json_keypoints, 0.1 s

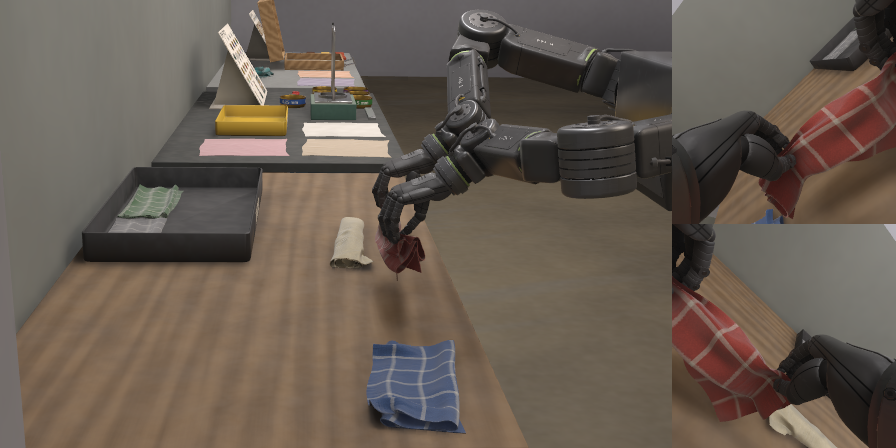R 537 -76 139, 24 0 -97, 97 -1 24, 0, tips 13 36 102, 18 49 105, 3 48 105, -11 45 103, -23 45 91. L 541 89 139, 24 -1 -97, -97 4 -24, 2, tips 14 -35 103, 18 -50 105, 4 -49 105, -11 -45 103, -23 -46 92. Base. Camera 709 1540 570, -4 -96 -27, -100 4 1
{"right": {"points": [507.9, -75.7, 255.5, 526.9, -76.0, 136.6, 546.5, -76.2, 141.5], "thumb": [12.8, 36.0, 102.4], "index": [17.7, 49.5, 105.0], "middle": [3.0, 48.1, 104.6], "ring": [-11.0, 45.0, 103.0], "little": [-22.6, 45.3, 91.5]}, "left": {"points": [512.4, 89.7, 255.5, 530.8, 89.2, 136.4, 551.6, 88.3, 141.6], "thumb": [14.4, -35.3, 102.5], "index": [18.4, -50.2, 105.3], "middle": [3.7, -48.6, 104.8], "ring": [-10.7, -45.2, 102.6], "little": [-23.2, -45.9, 92.1]}, "base": [0.0, 0.0, 0.000]}

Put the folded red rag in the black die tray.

{"right": {"points": [510.5, -81.0, 268.4, 536.3, -81.3, 150.8, 555.4, -81.2, 156.7], "thumb": [14.9, 49.9, 96.2], "index": [17.0, 38.5, 100.8], "middle": [3.3, 43.6, 102.6], "ring": [-10.8, 43.9, 102.6], "little": [-22.6, 45.2, 91.5]}, "left": {"points": [512.2, 83.3, 268.9, 537.3, 83.3, 151.1, 556.5, 82.8, 156.9], "thumb": [14.9, -48.9, 96.6], "index": [17.4, -39.1, 101.0], "middle": [3.9, -44.3, 102.6], "ring": [-10.4, -43.7, 102.0], "little": [-23.2, -46.4, 92.1]}, "base": [-0.1, 0.1, 0.000]}
